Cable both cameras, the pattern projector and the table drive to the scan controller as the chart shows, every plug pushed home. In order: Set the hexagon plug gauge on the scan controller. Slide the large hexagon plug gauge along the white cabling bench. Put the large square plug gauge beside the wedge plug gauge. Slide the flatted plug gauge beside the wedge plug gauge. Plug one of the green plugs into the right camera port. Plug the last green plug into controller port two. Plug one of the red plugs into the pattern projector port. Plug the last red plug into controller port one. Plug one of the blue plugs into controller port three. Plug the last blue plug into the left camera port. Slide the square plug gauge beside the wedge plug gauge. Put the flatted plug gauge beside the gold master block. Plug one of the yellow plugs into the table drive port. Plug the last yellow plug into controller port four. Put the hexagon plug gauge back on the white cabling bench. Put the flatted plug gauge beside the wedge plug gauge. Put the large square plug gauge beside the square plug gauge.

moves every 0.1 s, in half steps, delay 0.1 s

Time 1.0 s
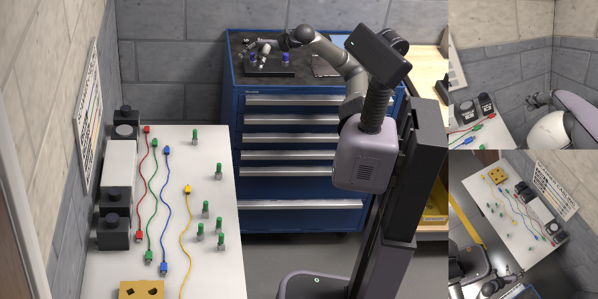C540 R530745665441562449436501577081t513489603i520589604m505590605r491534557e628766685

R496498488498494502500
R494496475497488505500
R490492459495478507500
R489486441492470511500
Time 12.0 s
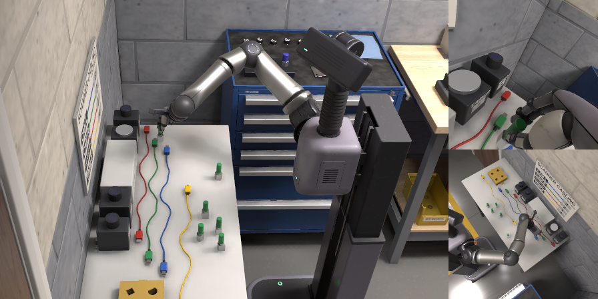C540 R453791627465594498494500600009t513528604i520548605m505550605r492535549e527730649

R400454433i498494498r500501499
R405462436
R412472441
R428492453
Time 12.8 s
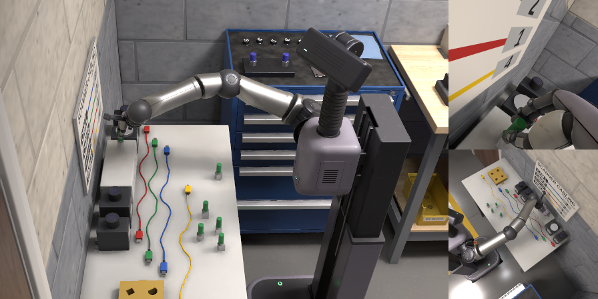C540 R424785608465594498494500600009t513528604i520549605m505550605r492536547e510738617

hold
hold
hold
hold
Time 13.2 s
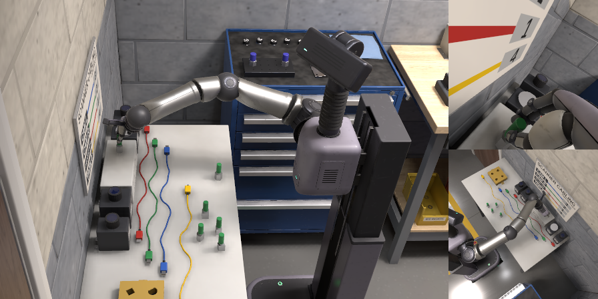C540 R423788608465594498494500600009t513528604i520549605m505550605r492536547e509740616

hold
R504500499
hold
hold
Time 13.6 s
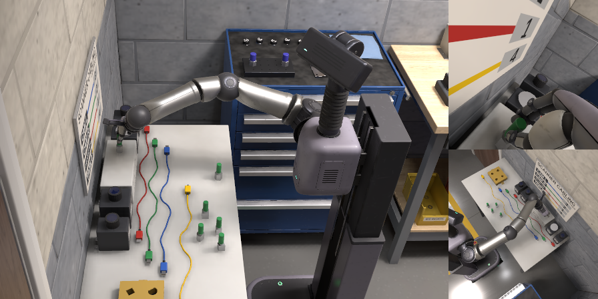C540 R423788608465593498494500600009t513528604i520549605m505550605r492536547e509740617

hold
Rt500510497i499495498m500494497
Rt500503499i500498499m500498499
Rt500499500i500501500m500501500
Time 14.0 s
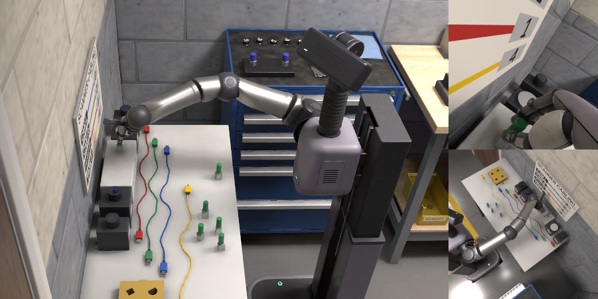C540 R423788608465593498494500600009t513528604i520549605m505550605r492536547e509740617

Rt500498500i500502500m500502500
Rt500497500i500504500m500504500
Rt500496500i500505500m500505500
Rt500492500i500509500m500509500r500499504
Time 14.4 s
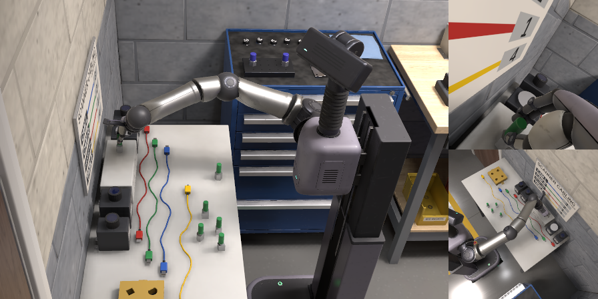C540 R423789608465594498494500600015t513525604i520552605m505553605r492536547e509740617

Rm500507500r500498505
Rr500498506
Rt499499500r500499505
hold
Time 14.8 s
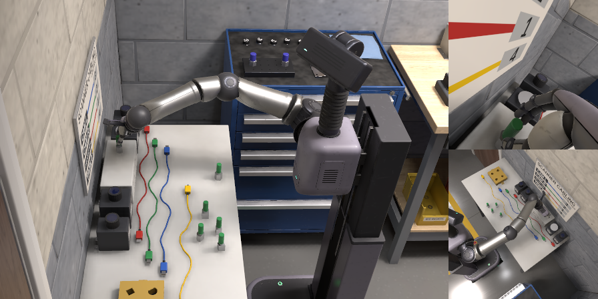C540 R423789608465594498494500600029t513518604i520560605m505560605r492534553e509740617

R504496499
R504492499
R504478499
R506466497
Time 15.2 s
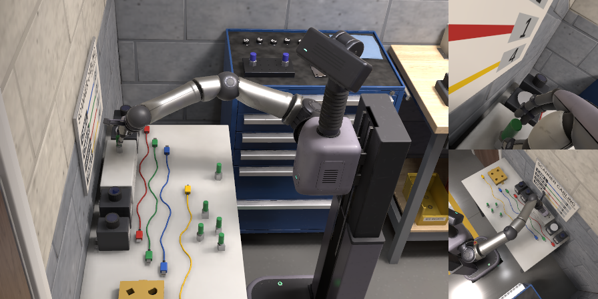C540 R424788608465594498494500600029t512518604i520560605m505560605r492534555e509740617

R526466496
R554476496500502500500
R584492493500510500500
R606504491500516500500e529464556
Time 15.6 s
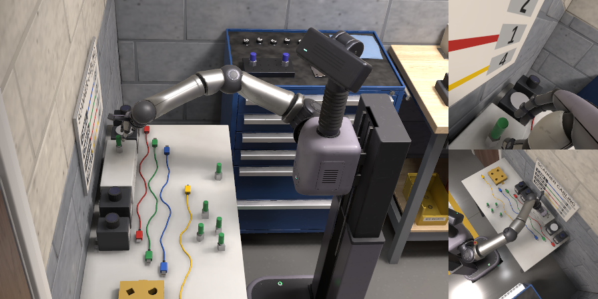C540 R429783608464593498494500600029t512518604i520560605m505560605r492534555e511735620

R617512488500522500500
R621516487500522498500
R623518487500524498500
R623520485500524498500
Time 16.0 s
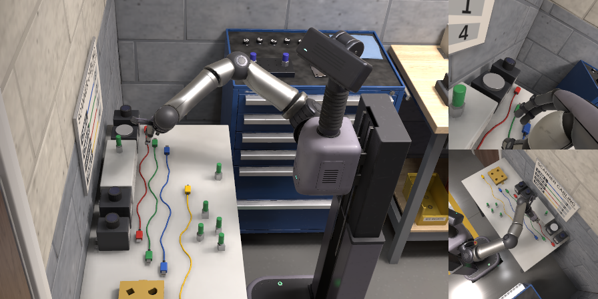C540 R450786606464593502507500600029t512518604i520560605m505560605r492534555e517729630

R623522485500524498500e521476517
R623522485502524498500e523470506
R623522485502524498500e523462494
R623522485500524498500e524462488
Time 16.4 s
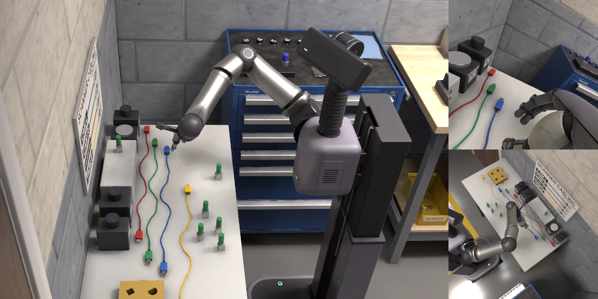C540 R471790604465593507521500598029t512518604i520560605m505560605r492534555e521724634

R621524485500524498500
R621524485500522498500
R617524484500518498500
R611524485500512498500
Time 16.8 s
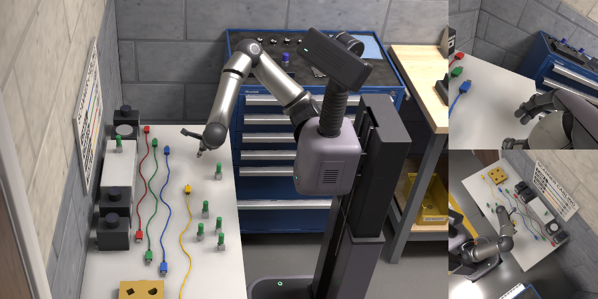C540 R493794601466593512534500594029t512518604i520560605m505560605r492534555e525719632

R593522487
R569520491
R540514494
hold
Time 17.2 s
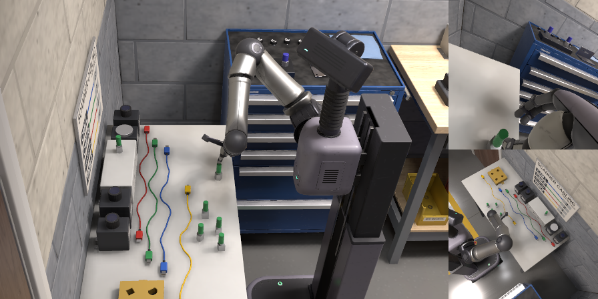C540 R509798600467593513537500593029t512518604i520560605m505560605r492534555e526717631

hold
R502500498
hold
R500502500
R490522504
R479544509
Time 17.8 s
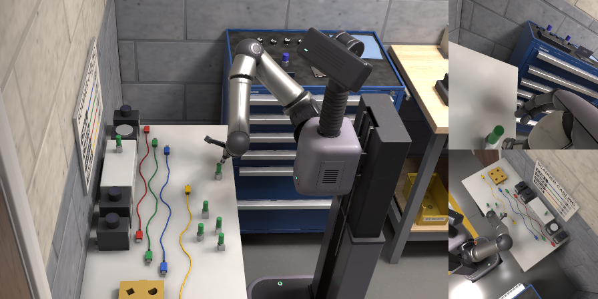C540 R510799600468594513538500593029t512518604i520560605m505560605r492534555e525717630

R479558509
R485556506
R494538501
R500516500
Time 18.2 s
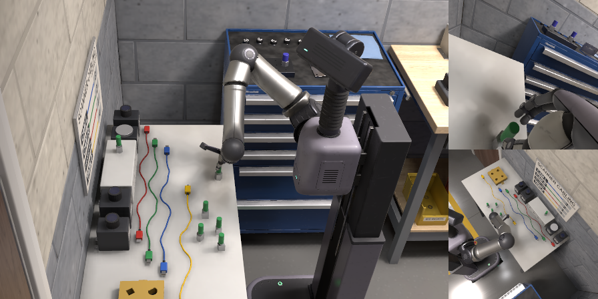C540 R506808601468594513538500593029t512518604i520560605m505560605r492534555e521722629

hold
Rt500505500i500496500m500495500
Ri500495500
Rt500505500m500495500
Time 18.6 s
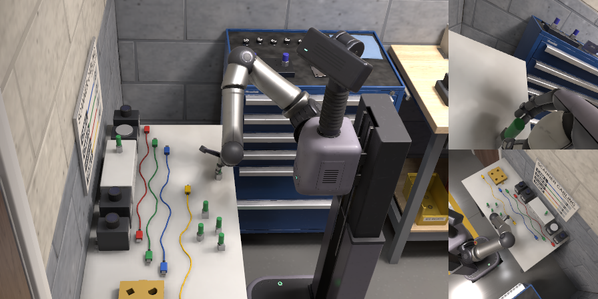C540 R506810601468594513538500593028t512519604i520560605m505560605r492534555e520723628

Rt500504500i500495500m500494500
Rt500504500i500495500m500495500
Rt500504500i500495500m500494500
Rt500504500i500495500m500495500
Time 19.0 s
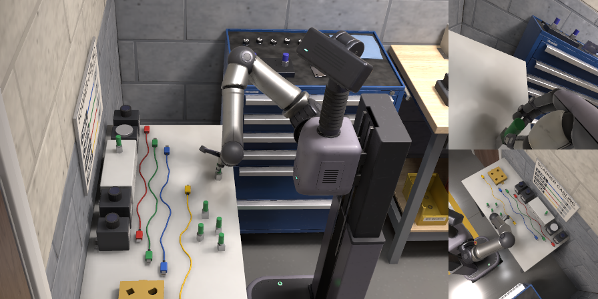C540 R506810601468594513538500593016t512525604i520553605m505553606r492534555e520723628

Ri500495500
Rt501505498i500498499m500498498
Rt501510497i499497499m500497498r500500498
R502498498t501513496i499496498m500495497
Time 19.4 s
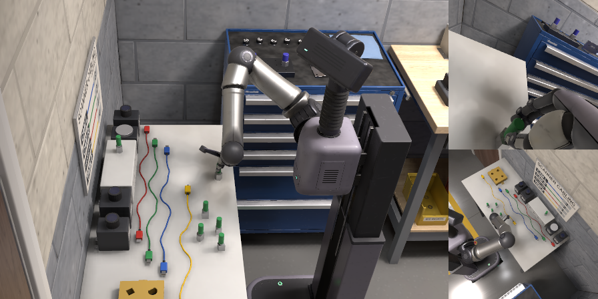C540 R506810601468594513538500593011t512526605i520550606m505549606r492534555e520723628

R509486493r500500497
R518476487i499494498m499494498
R535478478t501512496m499493497r500500498
R546492472r500500498
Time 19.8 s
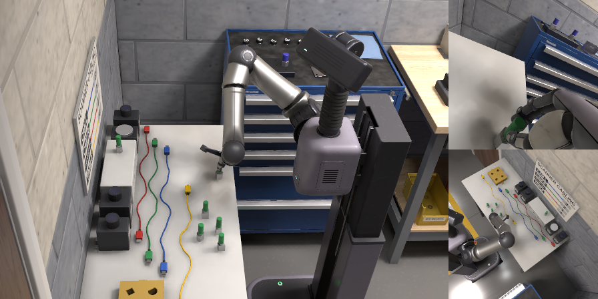C540 R507808600468594513538500593009t513528604i520550605m506550605r492534552e521722628

R541508475t501513496i499493498r500500498
R528520483m500493497r500500498
R513516492r500501498
R506508497r500501498
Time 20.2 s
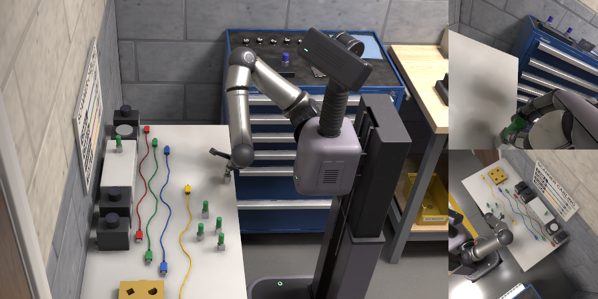C540 R514809597467594513537500593009t513528604i520550605m505549605r492534550e520721623

hold
hold
Rr500501499
Rt501510497i498495498m499494498
Rt500503499i499498499m500498499
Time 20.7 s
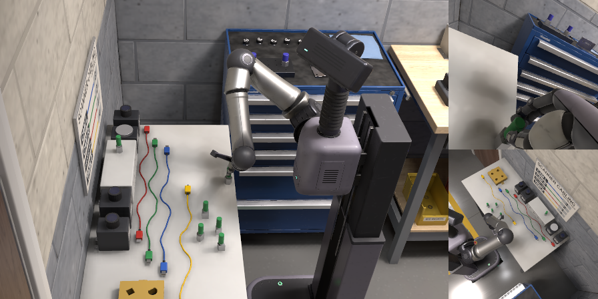C540 R515810596468594513538500593009t512528604i521550605m506549605r492535548e519722622

Rt500499500i500501500m500501500r500499501
Rt500498500i501502500m500503500
Rt500497500i501503500m500504500
Rt500496500i500504500m500505500
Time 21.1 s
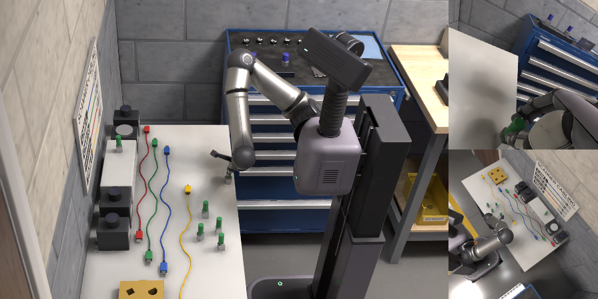C540 R515810596468594513538500593013t512526604i521552605m505551606r492535548e519722622

Rt500492500i500509500m500509500r500500503
Ri499507500r500499505
Rt500496500
Rr500500504
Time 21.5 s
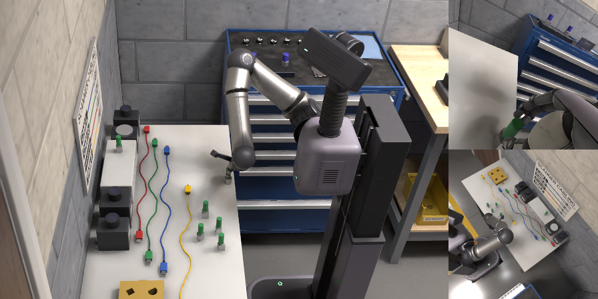C540 R515810596468594513538500593028t512519604i520559605m505560606r492534552e519722622

hold
Rr500500502
R500496498
R500482498
R500466498
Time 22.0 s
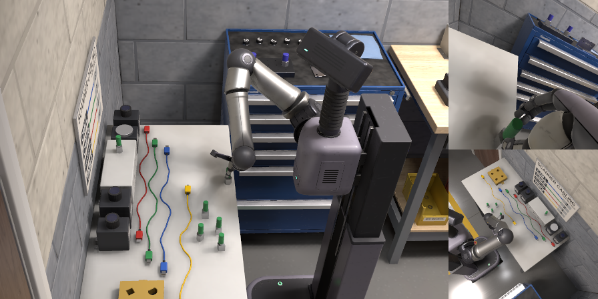C540 R515809596468594513538500593029t512518604i520560605m505561606r492534555e519722622

R499460496500494500500
R498462490500484500500
R493466481502472500500
R487470470502462502500
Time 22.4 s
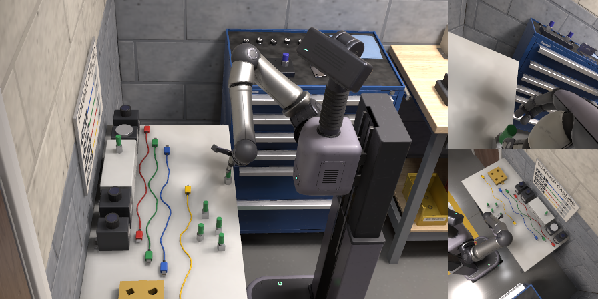C540 R514803595467594511532500595029t512518604i520560605m505561606r492534555e522718625

R483474458500456502500
R480478449500454500500
R477482443500454500500e497498478
R472488438500454500500
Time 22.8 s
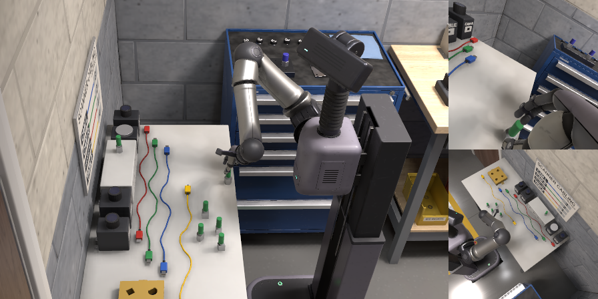C540 R512799589465594503509500600029t512518604i520560605m505561606r492534555e524716622

R472492438500454500500
R472494438500456500500
R474496437500456500500
R474498437498454500500
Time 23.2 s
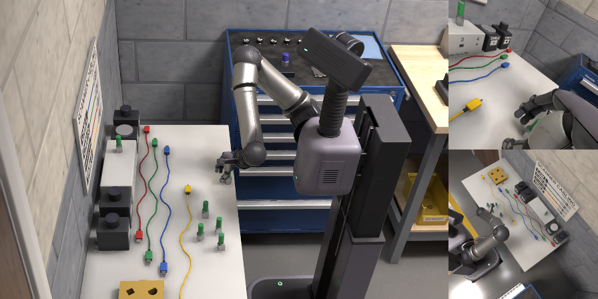C540 R506797576466594493477499597029t512518604i520560605m505561606r492534555e523716617

R474500439498454500500
R475500443500454500500
R478502449500454500500
R481504454498454502500
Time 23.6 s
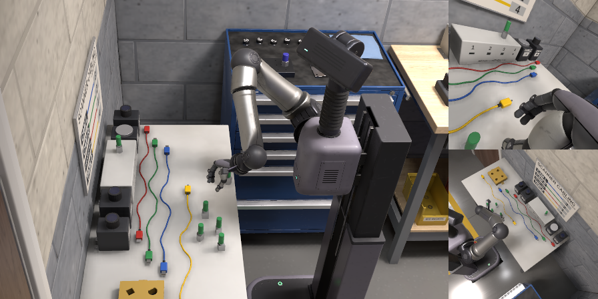C540 R501797565470594483451500587029t512518604i520560605m505561606r492534555e522717614

R485506466498456502500
R488508478500460500500
R494506487500474500500
hold
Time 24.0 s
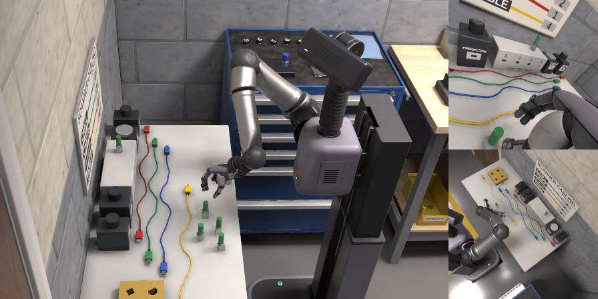C540 R499798559475594476430500571029t512518604i520560605m505561606r492534555e521717615

hold
hold
hold
R493524493
R486546488
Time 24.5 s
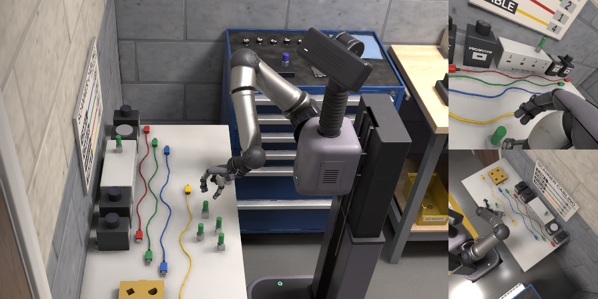C540 R499799559476594475428500569029t512518604i520560605m505561606r492534555e521718615

R484560486
R489556492
R495536497
hold
